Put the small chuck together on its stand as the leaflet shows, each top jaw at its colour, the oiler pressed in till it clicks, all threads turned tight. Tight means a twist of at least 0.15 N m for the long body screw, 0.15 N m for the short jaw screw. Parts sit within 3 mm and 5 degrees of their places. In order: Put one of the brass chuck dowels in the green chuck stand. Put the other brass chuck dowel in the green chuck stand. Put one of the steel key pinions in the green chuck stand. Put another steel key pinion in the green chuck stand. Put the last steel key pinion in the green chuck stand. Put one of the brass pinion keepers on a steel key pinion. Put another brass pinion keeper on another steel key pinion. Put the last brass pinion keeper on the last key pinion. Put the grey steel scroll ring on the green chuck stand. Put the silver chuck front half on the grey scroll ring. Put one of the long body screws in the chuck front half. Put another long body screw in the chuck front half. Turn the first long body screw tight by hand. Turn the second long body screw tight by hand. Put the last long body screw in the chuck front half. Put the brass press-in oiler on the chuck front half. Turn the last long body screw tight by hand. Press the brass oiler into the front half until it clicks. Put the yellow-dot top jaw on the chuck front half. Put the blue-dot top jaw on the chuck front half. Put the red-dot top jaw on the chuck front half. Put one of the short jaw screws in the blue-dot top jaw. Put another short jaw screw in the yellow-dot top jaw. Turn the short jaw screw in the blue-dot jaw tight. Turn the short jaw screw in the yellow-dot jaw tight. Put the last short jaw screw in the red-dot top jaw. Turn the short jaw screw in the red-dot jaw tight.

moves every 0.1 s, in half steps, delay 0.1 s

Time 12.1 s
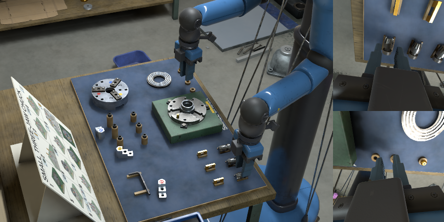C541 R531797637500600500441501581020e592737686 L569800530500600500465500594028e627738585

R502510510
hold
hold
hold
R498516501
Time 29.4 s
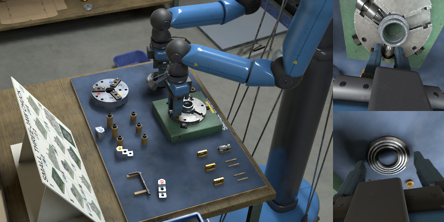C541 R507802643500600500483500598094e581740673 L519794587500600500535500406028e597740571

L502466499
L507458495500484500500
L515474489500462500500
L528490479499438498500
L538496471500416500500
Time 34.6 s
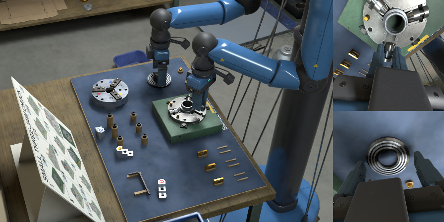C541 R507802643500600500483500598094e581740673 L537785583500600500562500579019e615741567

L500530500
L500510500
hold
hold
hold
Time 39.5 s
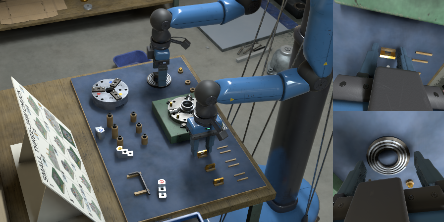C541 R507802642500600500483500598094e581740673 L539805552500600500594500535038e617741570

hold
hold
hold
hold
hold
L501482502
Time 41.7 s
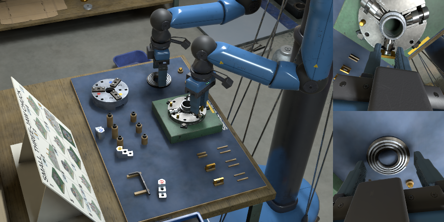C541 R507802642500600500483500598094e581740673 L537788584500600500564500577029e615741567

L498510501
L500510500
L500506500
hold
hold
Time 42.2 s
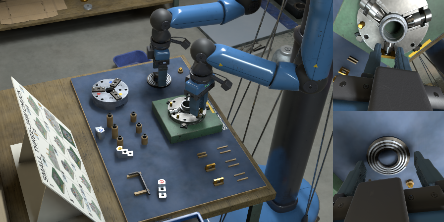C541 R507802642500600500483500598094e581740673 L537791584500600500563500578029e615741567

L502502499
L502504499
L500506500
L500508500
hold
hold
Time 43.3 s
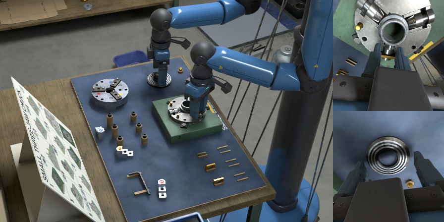C541 R507802642500600500483500598094e581740673 L537794584500600500563500578029e615741567

hold
hold
L500502500500500500510
L500502500500500500509
hold
L500500500
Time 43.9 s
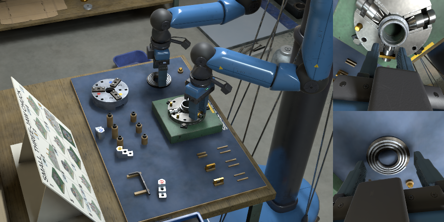C541 R507802642500600500483500598094e581740673 L537794584500600500563500578039e615741567

L500498500
L502484499
L501470493500502500500
L504478474500508500500
L507492451500516500500
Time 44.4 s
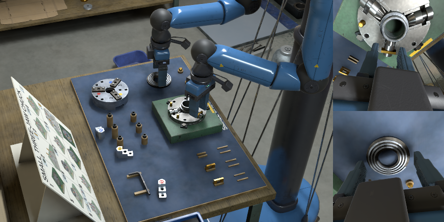C541 R507802643500600500483500598094e581740673 L537790582500600500564500577038e615741567

L513500423500526500500
L514506400500534500500
L516514391500536500500
L517522388498536501500
L516526395498536501500
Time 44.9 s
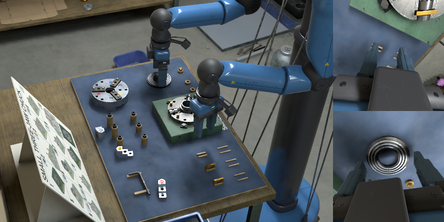C541 R507802642500600500483500598094e581740673 L541792561500600501581499558038e620740569

L514528407498532501500
L511530430497524499500
L507528456497514499500
L502516480498506501500
hold
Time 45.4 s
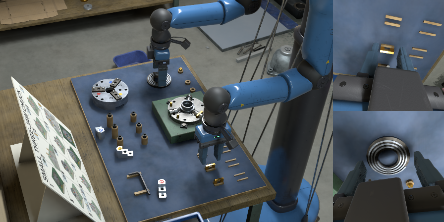C541 R507802642500600500483500598094e581740673 L545800539500600501593499536038e617741572

L500500500
hold
L500502500
L500514500
L500526500
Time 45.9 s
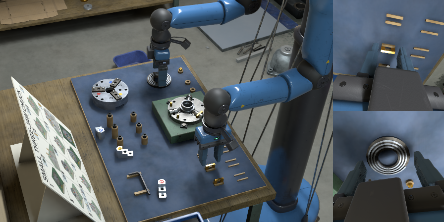C541 R507802643500600500483500598094e581740673 L545801538500600500594500535038e617741572

L500522500
L500510500
hold
L501500502
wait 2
L500500500500502500462
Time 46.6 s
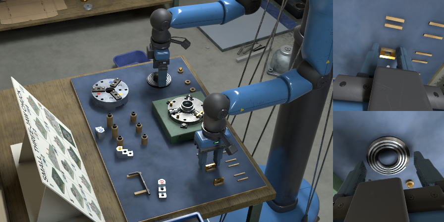C541 R507802642500600500483500598094e581740673 L545805538500600500594500535038e617741572

hold
hold
hold
hold
hold
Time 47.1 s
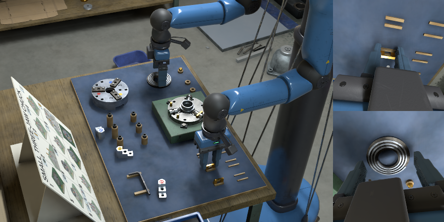C541 R507802642500600500483500598094e581740673 L545805538500600500594500535030e617741572

L500496500
L500476500
L500456504
L497452523500504500500
L492456547500510500500
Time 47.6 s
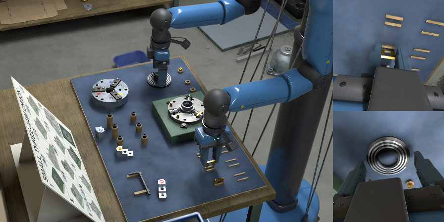C541 R507802642500600500483500598094e581740673 L545801539500600500594500535029e618741572

L486460578500518500500
L480462605500524500500
L478464616502526499500
L478468621502528499500
L476476621502528499500
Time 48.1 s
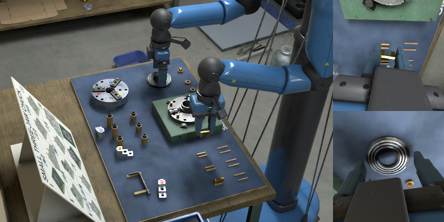C541 R507802642500600500483500598094e581740673 L540788562500600499598500517029e619740569

L476484621502526499500
L476492621502526499500
L478498616502526499500
L483502597503522501500
L487504571503516501500
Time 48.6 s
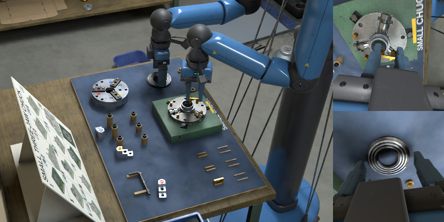C541 R507802642500600500483500598094e581740673 L534784595500600499600500492029e607741569

L491516539502510499500
L496524515
L499516503
hold
hold
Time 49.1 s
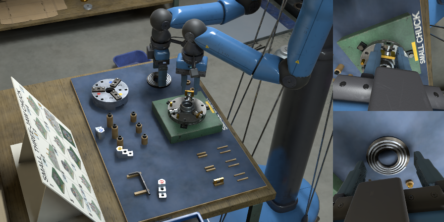C541 R507802642500600500483500598094e581740673 L531788605500600500599500483029e603741572

L500500500
L500502500
L500504500
L500508500
L500512500
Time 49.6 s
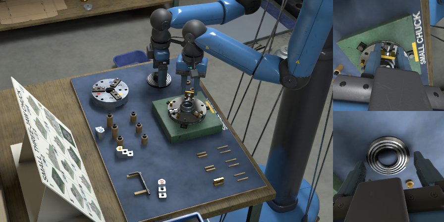C541 R507802643500600500483500598094e581740673 L531789605500600500599500484029e603741571

L500512500
hold
hold
hold
L503502501
L503504501
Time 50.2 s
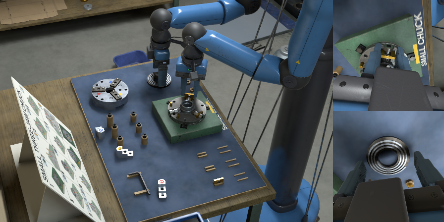C541 R507802642500600500483500598094e581740673 L531791605500600500599500484029e603741571

L500506500
L500508500
hold
hold
L500500500
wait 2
L500502500
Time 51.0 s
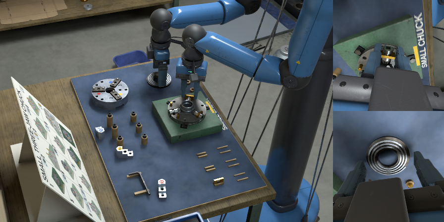C541 R507802642500600500483500598094e581740673 L532793605500600500599500484029e604741571

L500508500
L500508500
L500506500
hold
hold
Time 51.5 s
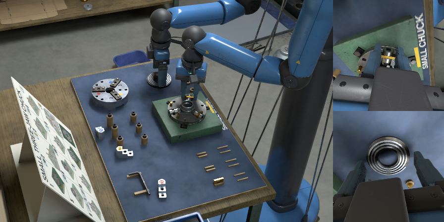C541 R507802642500600500483500598094e581740673 L531794605500600500599500484029e604741571

L500502500500500500510
L500502500500500500509
hold
hold
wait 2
L503488497
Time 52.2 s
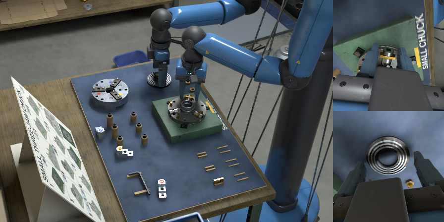C541 R507802642500600500483500598094e581740673 L531794605500600500599500484038e604741571

L504466489500498500500
L506460469500492500500
L513474438500488500500
L519488411500484500500
L524496394500480500500
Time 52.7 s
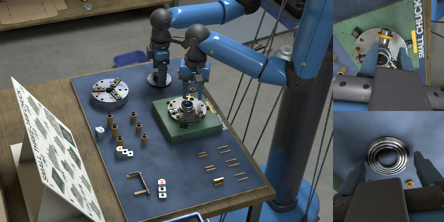C541 R507802643500600500483500598094e581740673 L534787595500600500600500490038e607741569

L526506384500478500500
L526516382500478500500
L526520382498478501500
L526522382497478499500
L525524380497478499500
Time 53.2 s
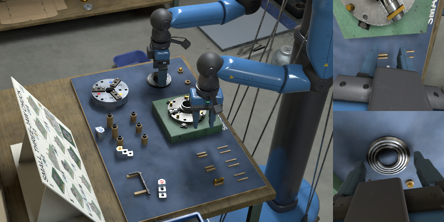C541 R507802642500600500483500598094e581740673 L540790566500600501600500509038e620740569

L525524380498478501500
L525524385497478499500
L522524388497480499500
L519524407497484499500
L513524438496488500500
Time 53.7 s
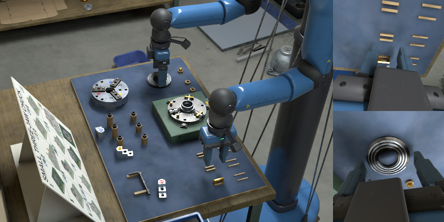C541 R507802642500600500483500598094e581740673 L548797532500600501595499531038e618741573

L507518466
L503508486498498501500
hold
hold
L500512500
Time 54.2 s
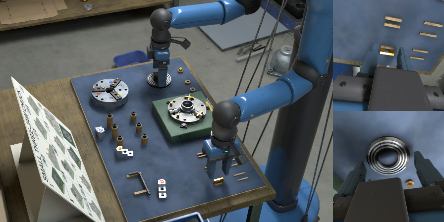C541 R507802642500600500483500598094e581740673 L550800525500600500594500535038e615741572

L499524498
L499522498
L500512500
hold
hold
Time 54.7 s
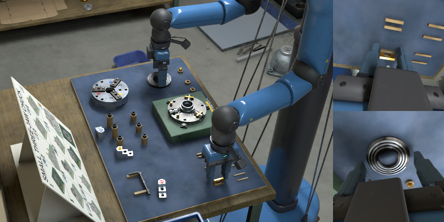C541 R507802642500600500483500598094e581740673 L550805525500600500594500535038e615741572

hold
L500500500500500500462
hold
hold
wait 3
L500486500
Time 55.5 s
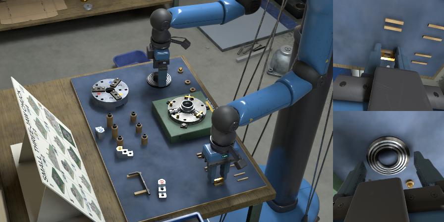C541 R507802642500600500483500598094e581740673 L550805525500600500594500535029e615741572

L500462500
L492452512500492500500
L482456534500476500500
L468460557500458500500
L454462581502440499500
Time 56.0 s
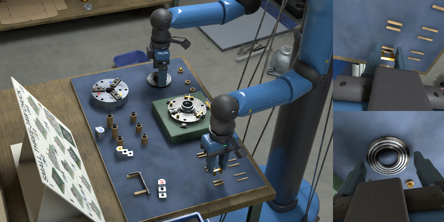C541 R507802642500600500483500598094e581740673 L548796529500600499590500543029e615741572

L445468595502428499500
L442478599502426499500
L443484601503426501500
L441486601501424502500
L442488603501422502500
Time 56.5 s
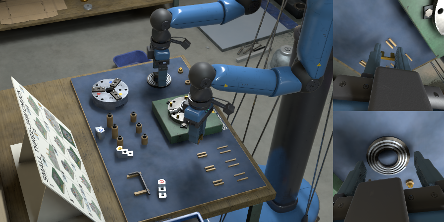C541 R507802642500600500483500598094e581740673 L533788554500600499545501589029e611741568

L441492606503420501500
L442498603503422501500
L450500587503436501500
L464502563503454501500
L481508532502474499500
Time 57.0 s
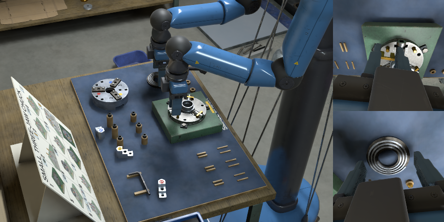C541 R507802643500600500483500598094e581740673 L517786581500600499477501597029e596740570

L494512511500490500500
L499508503
hold
hold
hold
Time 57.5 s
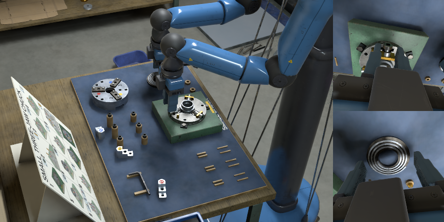C541 R507802642500600500483500598094e581740673 L515788586500600499465500594029e593739571

R498508501 L499504498502500499500
R497514499 L498508496
R499514498
R501512497 L500502500
R502510499 L500506500
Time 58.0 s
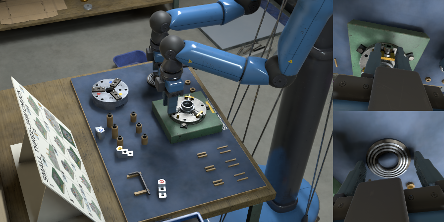C541 R506805642500600500483500598094e580741673 L515789585500600500465500594029e593739571

R501508502 L501510502
L501506502
R500502500
hold
hold
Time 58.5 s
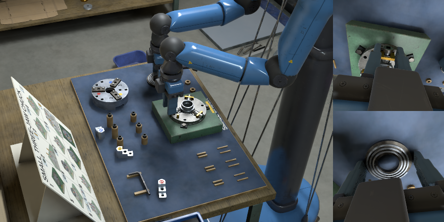C541 R507807642500600500483500598094e580741673 L515791585500600500465500594029e593739571

R500498500 L500502500
L500504500
L500506500
L502508499
hold
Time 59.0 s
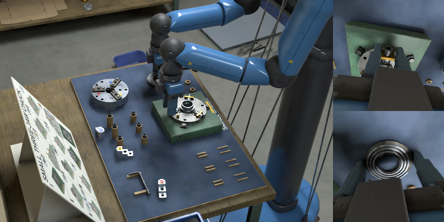C541 R507807642500600500483500598094e580741673 L515792585500600500465500594029e593739571

hold
hold
L500504500
L500508500
L500508500
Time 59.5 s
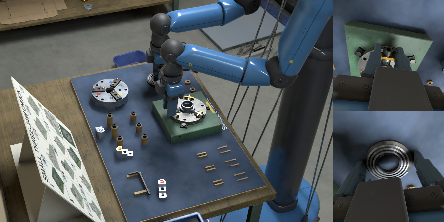C541 R507807642500600500483500598094e580741673 L515793585500600500465500594029e593739571

L500506500
hold
L500502500
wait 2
R500500500500500500460 L500502500500500500510
R500500500500500500460 L500502500500500500504
R500500500500500500460
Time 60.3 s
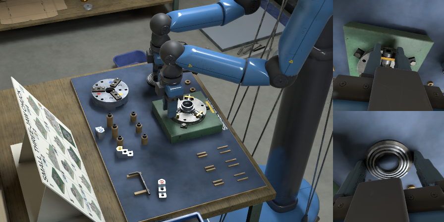C541 R507807642500600500483500598094e580741673 L515794585500600500465500594029e593739571

hold
R500500500500500500490
R500500500500500500490
R500500500500500500490
hold
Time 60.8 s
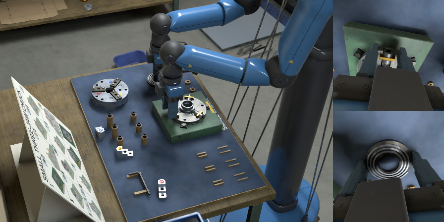C541 R507807642500600500483500598088e580741673 L515794585500600500465500594039e593739571

hold
hold
R501490497500498500500 L500490500
R502472495500492500500 L500470500
R505460487500474500500 L496466491500502500500
R510460474500450500500 L489482474500508500500
